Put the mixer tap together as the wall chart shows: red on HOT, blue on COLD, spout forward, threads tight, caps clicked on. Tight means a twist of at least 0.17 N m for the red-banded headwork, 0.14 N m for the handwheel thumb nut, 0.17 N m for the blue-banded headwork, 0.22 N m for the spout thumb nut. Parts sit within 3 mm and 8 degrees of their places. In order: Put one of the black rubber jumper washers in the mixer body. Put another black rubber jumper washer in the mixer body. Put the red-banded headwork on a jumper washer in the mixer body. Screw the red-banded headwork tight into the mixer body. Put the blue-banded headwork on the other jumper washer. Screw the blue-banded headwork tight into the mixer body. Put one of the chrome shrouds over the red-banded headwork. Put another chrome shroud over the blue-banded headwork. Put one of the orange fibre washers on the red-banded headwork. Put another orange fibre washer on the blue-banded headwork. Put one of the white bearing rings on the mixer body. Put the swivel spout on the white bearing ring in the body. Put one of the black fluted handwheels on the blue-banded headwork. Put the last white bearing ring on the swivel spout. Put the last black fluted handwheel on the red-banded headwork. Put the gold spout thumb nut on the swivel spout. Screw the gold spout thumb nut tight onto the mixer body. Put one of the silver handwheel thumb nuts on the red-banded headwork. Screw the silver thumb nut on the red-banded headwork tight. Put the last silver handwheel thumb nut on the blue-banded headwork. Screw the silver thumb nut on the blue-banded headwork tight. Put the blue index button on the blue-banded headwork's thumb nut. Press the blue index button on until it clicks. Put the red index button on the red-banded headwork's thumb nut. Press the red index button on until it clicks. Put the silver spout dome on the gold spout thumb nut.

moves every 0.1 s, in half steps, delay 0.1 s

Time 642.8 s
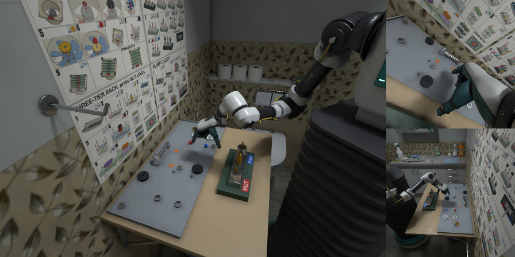C533 R512627414500600500406500533071t516487623i515604624m506544574r490540566l478540559e606598439

hold
hold
hold
hold
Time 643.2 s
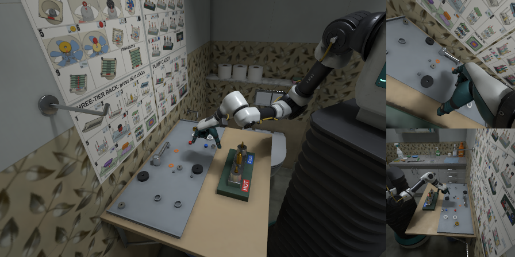C533 R512627413500600500406500533071t516487623i515604624m506544574r490540566l478540559e606598439

R496500502500506500500t499505501i500498501
R488504506500512500500t499516501i500488501
R477510515500520500500t500516500
R464516523500530500500t500513496i500488497
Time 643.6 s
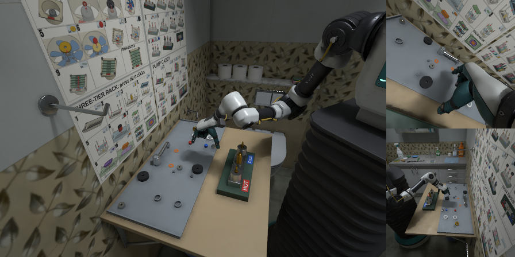C533 R511627414500600500407500537064t515493624i515600625m506544574r490540566l478540559e605598438

R450522535502542501500t500510490i500490489
R439528543502552501500t501511484i501488483
R432534547500560500500t501510486i501490485
R429538550500562500500t501511491i501490492
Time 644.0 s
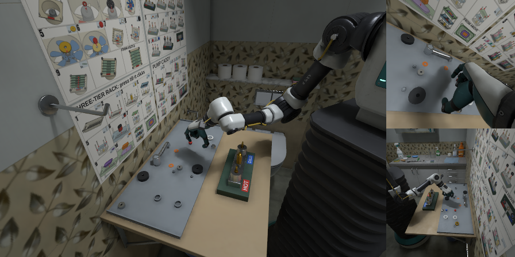C533 R501633422500600500422500563037t516511615i515582616m506544574r490540566l478540559e596599432

R433538548502560501500t500504497i500497498
R438538544502556501500t500505499i500496500
R445536539502550501500i501497499r500500499
R450534535502544501500t500499500i500499500r499500500
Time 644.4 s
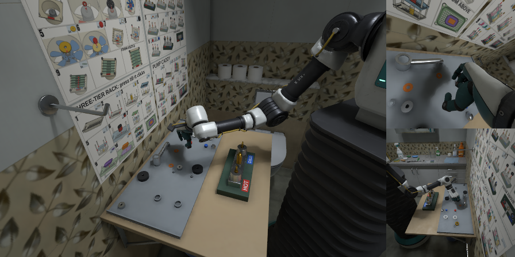C533 R486642432500600500456500590025t516520607i516574608m506544574r490540566l478540559e578595421

R464530526502534501500t500502500i501496499
R478528516502522501500t501509498i502490497m500500497r500501498l500500498
R490524507502510501500t500502499i500497499m500500499r500501500l501500500
R498518503t500499500i499503501m500500501
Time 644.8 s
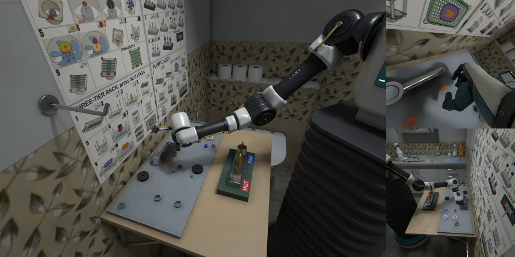C533 R478650438501600500481500598018t516523606i518569607m506544574r490540566l478540559e563587413

R503514500r500500501l500500501
R503512500
R503508500l500499501
R503504500
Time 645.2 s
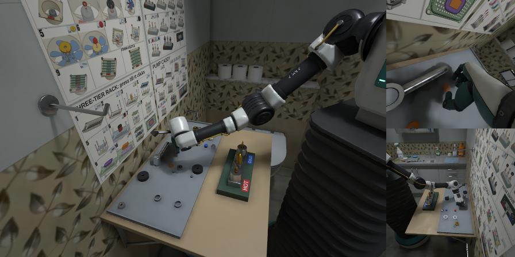C533 R477654439500600500482500598020t516522606i517571607m506544574r490541566l478540559e561586410

hold
hold
hold
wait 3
R504494501
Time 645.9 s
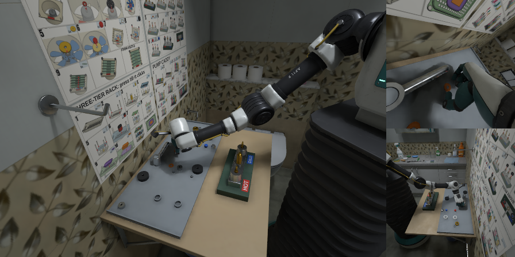C533 R477655439500600501482499598021t516522606i517571607m506544575r490540566l479539560e560585410

hold
hold
R503498500
R504506498
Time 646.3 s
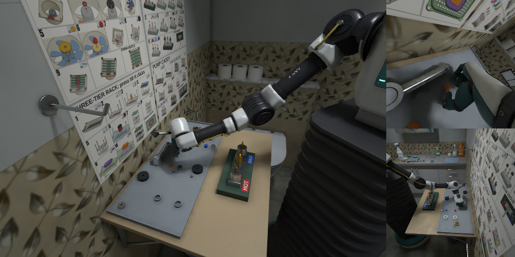C533 R477655439500600501482499598021t516522606i517571607m506544575r490540566l479539560e561586410

R504514498500502500500
R504516498
R502512497
hold
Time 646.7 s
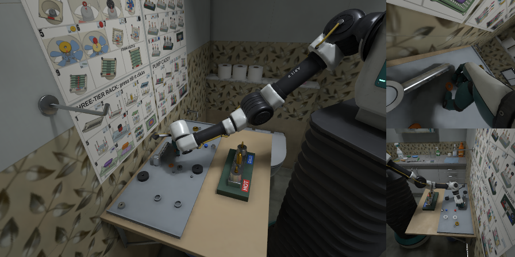C533 R477658439500600501483499599021t516522606i517571607m506544575r490540566l479539560e559584409

R504502498
hold
hold
Rt501504501i500496501
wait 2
Rt501504500i501495500
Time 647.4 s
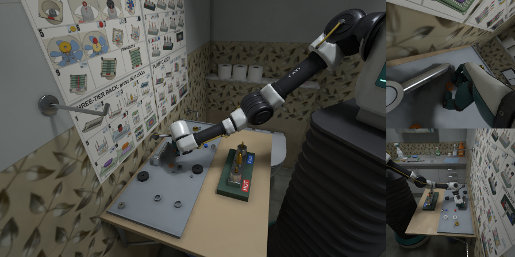C533 R477658439500600501483499599019t517523606i517570607m506544575r490540566l479539560e559584408

Ri501495500
Rt500499500
Ri500496501
Ri500496500
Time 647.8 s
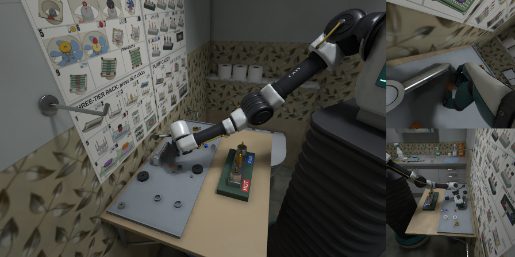C533 R477658439500600501483499598015t516525606i518565607m506544575r490540566l479539560e559584408

Ri500496501
Ri500496500
Ri500496500
Ri500495500
hold
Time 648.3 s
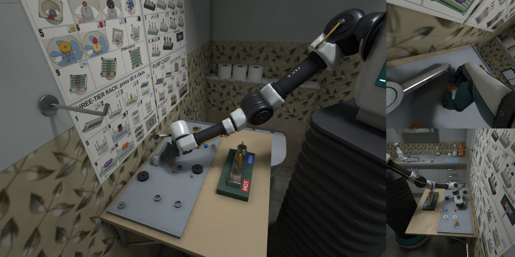C533 R477658439500600501483499599014t516523606i518561607m506544575r490540566l479539560e558584408

Ri500496500
Ri500495500
Rt500502500i500499500m500500499l500500499
Rt501505499i501497499m500500497r500500497l501500498
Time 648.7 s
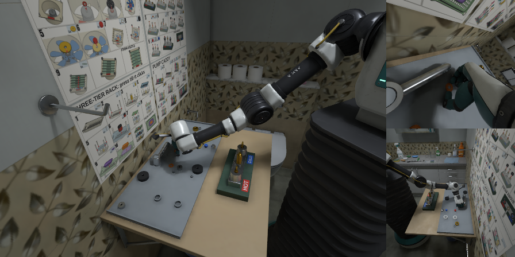C533 R477658439500600501483499599013t516523606i518558608m506544575r490540566l479539560e558584408

Rt501505499l501500497
R505500496t501504499m500500497r500500497
R504496498i500496498m500500497r500500497l501500497
R504488498m500500497r500500497
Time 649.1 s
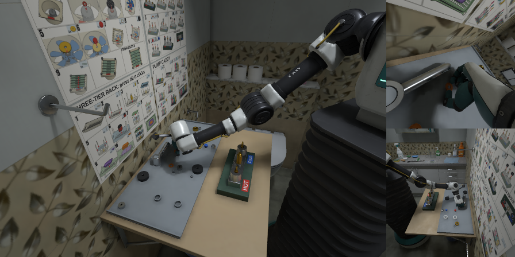C533 R477658439500600501483499599010t517526607i519559608m507544572r490540563l479539557e559584408

R503478500m500500497l500500498
R503476500t500501499m500500497r500501497l500501498
Ri501496499m500500497r500501498
Rm500500499
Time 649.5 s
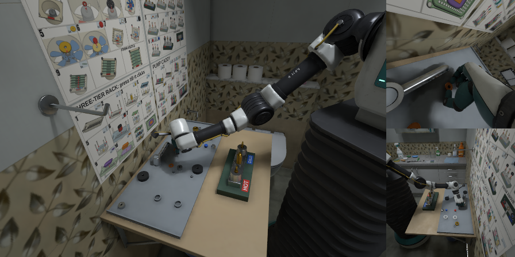C533 R477655439500600500483500598010t517526607i518559608m507544568r490540560l479539554e560585410

Ri501496498r500501501l500501500
Rt499500499m500500501l500501501
R504494498499498502500
R507492493499496502500
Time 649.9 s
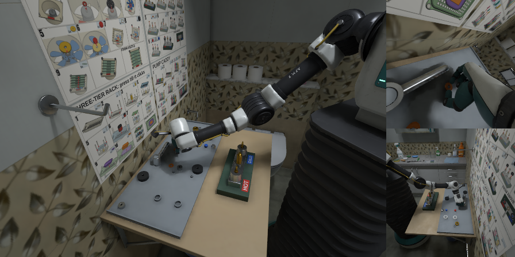C533 R477655439500600501483500599010t517526607i519559608m507544567r490541560l479540554e560585410

R513490489500490500500
R519486484500484500500
R525484479500478500500
R529482474500474500500
